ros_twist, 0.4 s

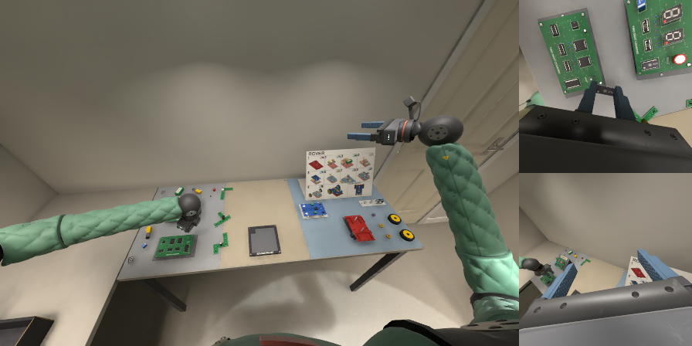R 675 -434 532, 74 58 -34, 61 -79 -1, 110. L 623 271 93, 13 26 -96, 89 -46 0, 31. Base. Camera 145 -11 840, 74 -8 -67, -11 -99 0

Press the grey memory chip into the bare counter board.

right_twist: {linear: {x: 0.000, y: 0.000, z: 0.000}, angular: {x: 0.00, y: 0.00, z: 0.00}}
right_gripper: {position: 0.110}
left_twist: {linear: {x: -0.102, y: 0.035, z: -0.039}, angular: {x: -0.21, y: 0.07, z: 0.66}}
left_gripper: {position: 0.000}
cmd_vel: {linear: {x: 0.000, y: 0.000}, angular: {z: 0.000}}
